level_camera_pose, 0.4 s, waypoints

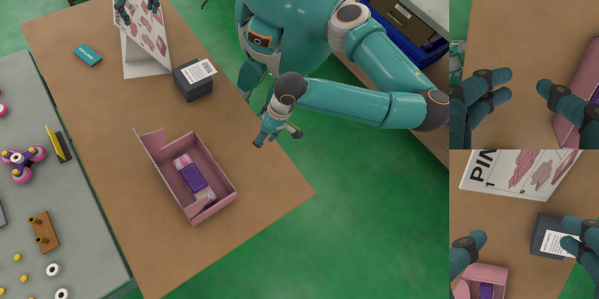R -225 594 714, -3 100 -5, 68 6 73, 75, tips 0 -47 145, 12 45 146, -12 45 146. L 157 722 362, -6 100 -5, -68 -8 -73, 24, tips 0 21 145, 12 -20 146, -12 -20 147. Base. Camera 1678, 5 91 41, 100 -5 0
R444648428497600495568506573075t500500500i500500500m500500500 L539681340494600495432492427024t500500500i500500500m500500500 B500500500

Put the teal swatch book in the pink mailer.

R424640435497600496568505574076 L539681341494600495432493427025m500499500
